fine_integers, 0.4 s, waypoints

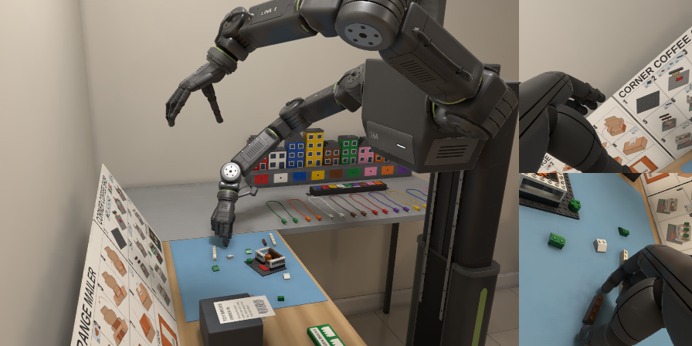R 437 -343 820, 0 0 -100, 45 89 0, 26, tips 13 13 104, 13 65 105, 5 36 62, -8 34 55, -17 32 50. L 569 -22 1250, 0 0 -100, -100 0 0, 81, tips 13 10 103, 18 -89 104, 3 -90 105, -11 -90 102, -24 -88 86. Base. Camera 697 897 1412, -27 -92 -29, -96 27 1
43682,-34253,82031,7276,30552,26,2551,1296,1273,10441,1278,6527,10530,542,3641,6190,-810,3355,5523,-1750,3236,4976,56852,-2244,124968,22214,-22208,-46,8060,1266,1036,10330,1773,-8906,10424,334,-8957,10524,-1054,-9009,10211,-2367,-8790,8573,0,0,0

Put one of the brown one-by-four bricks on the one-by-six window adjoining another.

43712,-34196,81497,7283,30555,25,1515,1305,1966,10442,1282,5674,10532,543,3642,6200,-815,3344,5494,-1725,3240,4982,56851,-2259,124963,22211,-22205,-55,8060,1266,1036,10330,1773,-8906,10424,334,-8957,10524,-1054,-9009,10211,-2367,-8790,8573,20,3,3
